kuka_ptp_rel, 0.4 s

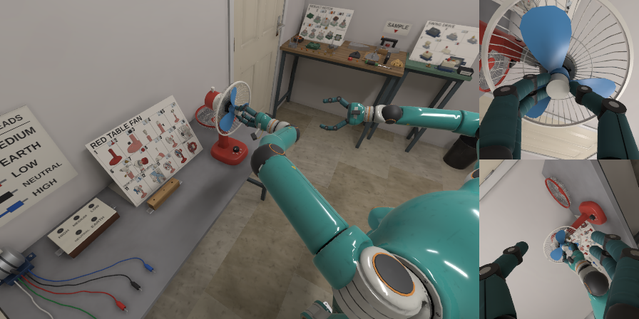R joints 56 86 -41 114 -119 11 66, 606 -228 261, 77 58 -28, -55 38 -74, 90, tips 0 -54 145, 12 53 146, -12 53 147. L joints 110 26 -101 66 11 -85 -44, 768 99 273, 91 42 1, -17 35 92, 24, tips 0 21 145, 12 -19 146, -12 -20 146. Torso joints 433. Base. Camera 84 492 796, 60 -35 -71, -48 -88 2

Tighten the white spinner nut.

R: PTP_REL {A1 0.11, A2 0.01, A3 -0.12, A4 -0.07, A5 0.12, A6 -0.05, A7 -0.09}
R: GRIP(89.8)
L: PTP_REL {A1 6.76, A2 -2.68, A3 -13.34, A4 -0.76, A5 10.32, A6 2.73, A7 -41.98}
L: GRIP(8.6)
